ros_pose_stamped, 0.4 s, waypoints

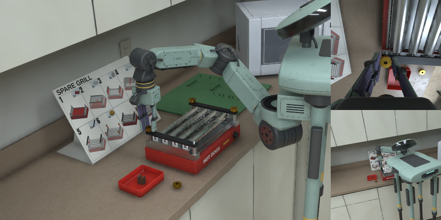R 667 88 137, 0 0 -100, -98 20 0, 25. Base. Camera 32 1466 894, 35 -84 -42, -93 -35 -7
pose: {position: {x: 0.6672, y: 0.0883, z: 0.1368}, orientation: {x: -0.632, y: 0.775, z: 0.000, w: 0.001}}
gripper: {position: 0.0255}
base: {forward: 0.0000, left: 0.0000, turn_left: 0.000}

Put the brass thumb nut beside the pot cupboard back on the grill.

pose: {position: {x: 0.6672, y: 0.0883, z: 0.1358}, orientation: {x: -0.213, y: 0.977, z: 0.000, w: 0.001}}
gripper: {position: 0.0003}
base: {forward: 0.0001, left: 0.0000, turn_left: 0.000}
